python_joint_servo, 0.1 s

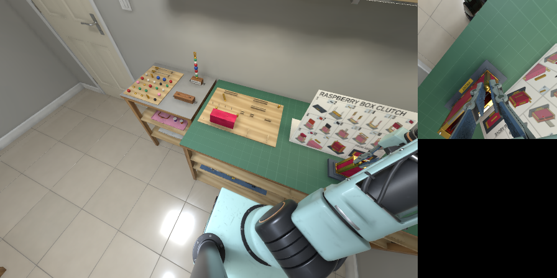R joints 32 39 -10 90 8 51 -14, 454 -348 158, 0 0 -100, 52 85 0, 13. Torso joints 399. Base. Camera -18 163 720, 48 21 -85, 40 -91 0
arm.servo_j([0.567, 0.689, -0.172, 1.568, 0.142, 0.893, -0.237])
arm.gripper.move(0.013)
torso.move(0.399)
base.move(0.000, 0.000, 0.000)

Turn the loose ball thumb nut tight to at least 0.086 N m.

arm.servo_j([0.486, 0.706, -0.292, 1.561, 0.244, 0.913, 0.201])
arm.gripper.move(0.000)
